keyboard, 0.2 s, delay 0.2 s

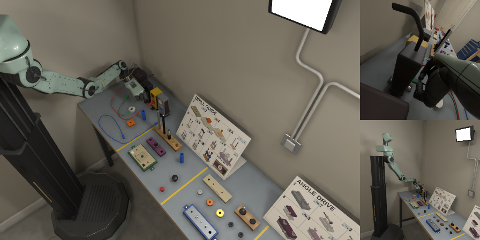R -251 1324 1280, 18 98 8, 60 -4 -80, 2, tips 23 40 129, 25 68 131, 8 55 75, -14 52 67. Base. Camera 1379, 0 77 64, 100 0 0

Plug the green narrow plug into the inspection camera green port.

> a2 s1 i2 l3 x2 thumb -1 -6 3 index -2 5 4 middle 0 0 -1 ring 0 1 -1
